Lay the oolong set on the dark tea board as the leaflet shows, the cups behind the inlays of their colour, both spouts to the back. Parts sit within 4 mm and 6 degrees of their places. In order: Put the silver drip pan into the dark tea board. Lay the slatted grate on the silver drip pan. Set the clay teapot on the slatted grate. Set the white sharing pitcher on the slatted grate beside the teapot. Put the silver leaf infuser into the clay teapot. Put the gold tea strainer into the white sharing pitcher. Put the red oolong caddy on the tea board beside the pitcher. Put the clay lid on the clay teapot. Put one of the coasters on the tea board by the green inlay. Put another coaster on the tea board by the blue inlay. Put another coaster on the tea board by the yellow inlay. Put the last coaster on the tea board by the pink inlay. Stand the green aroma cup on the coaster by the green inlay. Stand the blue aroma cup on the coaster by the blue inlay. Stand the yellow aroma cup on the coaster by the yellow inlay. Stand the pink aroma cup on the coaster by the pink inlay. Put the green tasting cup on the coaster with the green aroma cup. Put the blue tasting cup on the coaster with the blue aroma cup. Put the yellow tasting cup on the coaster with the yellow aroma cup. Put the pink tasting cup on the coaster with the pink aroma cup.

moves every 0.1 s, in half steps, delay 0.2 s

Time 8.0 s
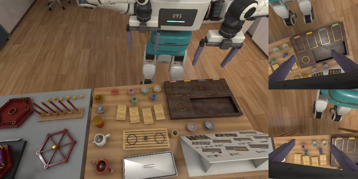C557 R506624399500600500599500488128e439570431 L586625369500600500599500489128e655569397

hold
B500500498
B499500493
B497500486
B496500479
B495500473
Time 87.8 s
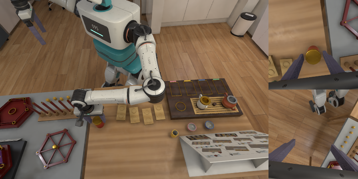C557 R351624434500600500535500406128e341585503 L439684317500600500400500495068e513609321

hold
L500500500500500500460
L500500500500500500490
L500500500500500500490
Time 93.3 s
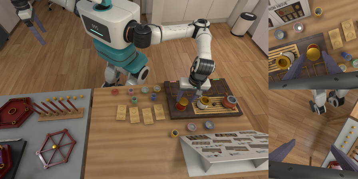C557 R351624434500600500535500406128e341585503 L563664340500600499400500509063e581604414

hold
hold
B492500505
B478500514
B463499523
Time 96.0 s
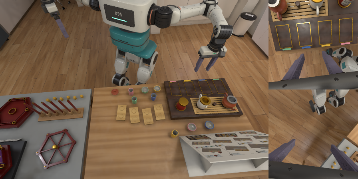C557 R379624448500600500552500414128e356585514 L597665392500600499400500491063e610603466

L403512461e517498417
L402512459e515498412
L403510461e508500401
L402510462e502498397
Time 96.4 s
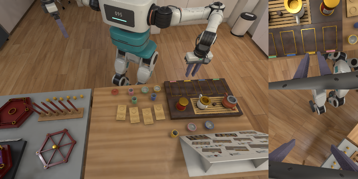C557 R379624448500600500552500414128e356585514 L575667384500600500400500492027e614603448

L401510465e491498388
L401510468500502500500
L400510469
L398510473
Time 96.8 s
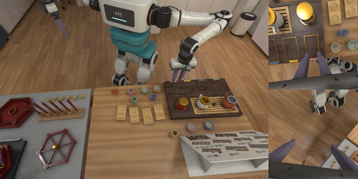C557 R379624448500600500552500414128e356585514 L553669376501600500400501492027e611602422

L396510477
L396512483
L396510488499502501500
L396510494
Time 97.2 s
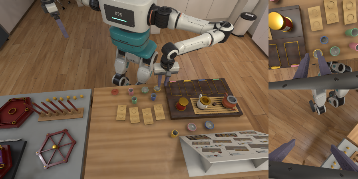C557 R379624448500600500552500414128e356585514 L533672371501600500400501493027e604603403

L397510498e420502419
L395510503e412496426
L395510505500502503500
L398512508
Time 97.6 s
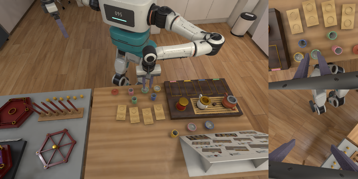C557 R379624448500600500552500414128e356585514 L506674370501600500400501493027e581603377

L396512510
L395510511
L396510513
L399514513499502501500
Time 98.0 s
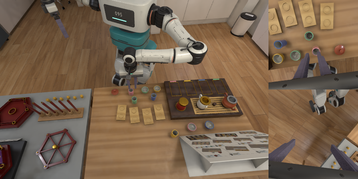C557 R379624448500600500552500414128e356585514 L483677372501600500400501494027e557606367

L403516512
L417524510e421508496
L437532508
L463530504
